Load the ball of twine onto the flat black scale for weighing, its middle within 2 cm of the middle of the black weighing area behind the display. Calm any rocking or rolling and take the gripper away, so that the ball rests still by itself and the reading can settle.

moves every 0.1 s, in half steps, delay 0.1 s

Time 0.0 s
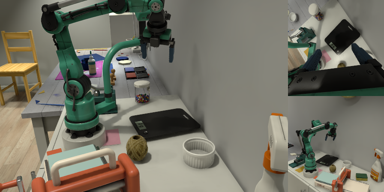C522 R509548451503590544595510472076

hold
R496504494500502500500
R491508487500504500500
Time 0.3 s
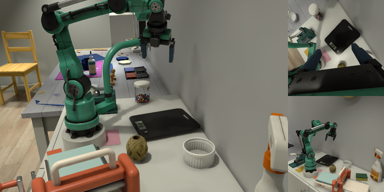C522 R509548451503590544595510472076

R483518470499508497500
R473530453499512497500
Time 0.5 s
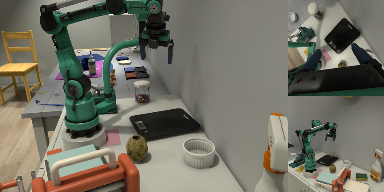C522 R508549449504590543595510470076

R463542437500518496500
R457548430500520496500
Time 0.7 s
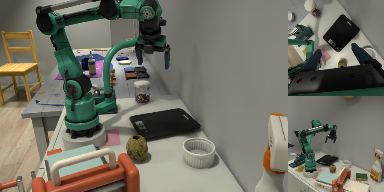C522 R505553443507590543593509465076

R456554424500522496500
R455558422499524497500
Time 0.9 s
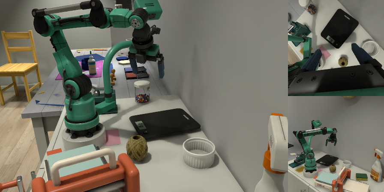C522 R500558436513590543591507458076

R457560427497524497500
R460564429498524495500
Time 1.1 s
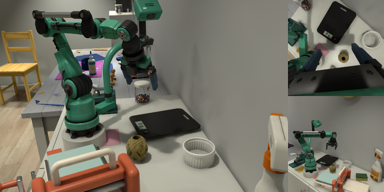C522 R495564428517589541587506450076

R465572433498526495500
R468578437498528495500
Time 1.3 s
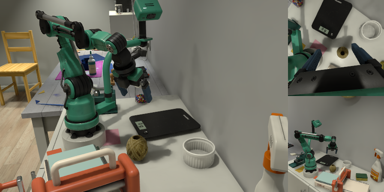C522 R491571421523589539582504443076

R476582447498526495500
R488580464499524497500
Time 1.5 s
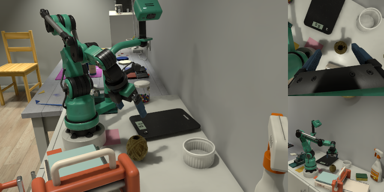C522 R488579414529589536576502435076

R498566481499518497500
R503546495499512497500
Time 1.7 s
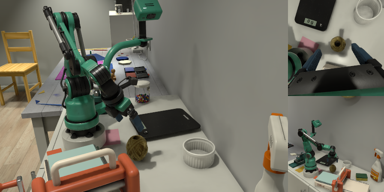C522 R487588411532588534570501429076

R504524502
hold
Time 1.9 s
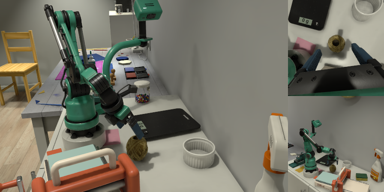C522 R488591411535588532568500427076

R500502500
hold
